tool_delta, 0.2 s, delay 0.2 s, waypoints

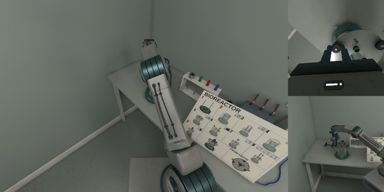R 32 553 714, 0 100 0, 99 0 12, 28. Base. Camera 734, 0 74 67, 100 0 0

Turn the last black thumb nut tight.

R499502498499500500512 B500500500
